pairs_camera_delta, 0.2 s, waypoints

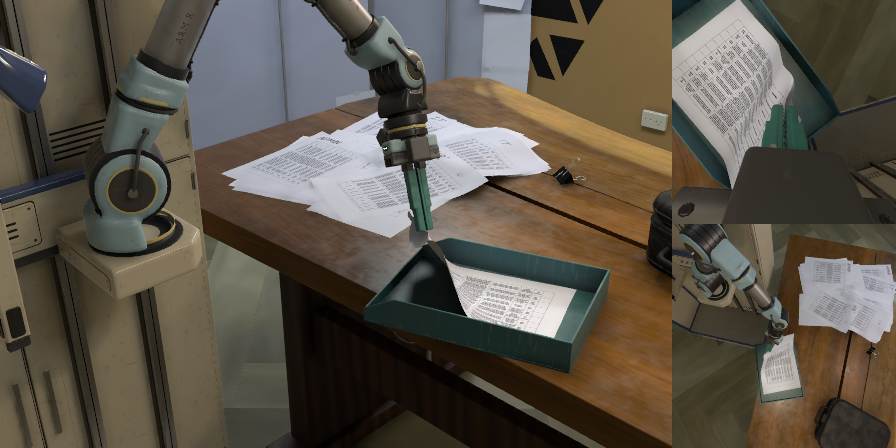R 140 -1 1388, 18 98 2, -94 18 -28, 2. Camera 1520, -4 -90 -44

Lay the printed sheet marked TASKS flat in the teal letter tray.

position x=-12 y=+31 z=+9 rotation rx=+0.6 ry=+1.6 rz=+0.6 grip=+4
